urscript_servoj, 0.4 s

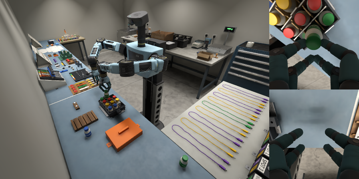R joints 112 71 -121 125 -90 78 -37, 386 -267 148, 0 0 -100, 1 -100 0, 41, tips 19 -29 131, 19 29 131, -19 28 131, -19 -28 131. L joints 99 -2 -105 88 -80 76 43, 383 -94 147, 0 0 -100, 71 -70 0, 23, tips 19 18 131, 19 -21 131, -19 -5 130, -19 6 130. Torso joints 717. Base. Camera 723 778 768, -49 -65 -57, -79 62 -3
servoj([1.9550, 1.2312, -2.1095, 2.1894, -1.5681, 1.3540, -0.6537]) # right
rq_move(162) # right
set_thumb([0.019, -0.029, 0.131]) # right
set_index([0.019, 0.029, 0.131]) # right
set_middle([-0.019, 0.028, 0.131]) # right
set_ring([-0.019, -0.028, 0.131]) # right
servoj([1.7265, -0.0276, -1.8262, 1.5436, -1.4035, 1.3217, 0.7498]) # left
rq_move(203) # left
set_thumb([0.019, 0.018, 0.131]) # left
set_index([0.019, -0.021, 0.131]) # left
set_middle([-0.019, -0.005, 0.130]) # left
set_ring([-0.019, 0.006, 0.130]) # left
set_torso([0.717])
set_base([0.000, 0.000, 0.0000])

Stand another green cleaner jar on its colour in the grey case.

set_index([0.019, 0.028, 0.131]) # right
servoj([1.6436, -0.0545, -1.9043, 1.5102, -1.4755, 1.2419, 0.7561]) # left
rq_move(237) # left
set_thumb([0.019, 0.008, 0.127]) # left
set_index([0.019, -0.003, 0.125]) # left
set_middle([-0.019, 0.008, 0.123]) # left
set_ring([-0.019, -0.008, 0.123]) # left
set_base([0.000, 0.000, -0.0001])
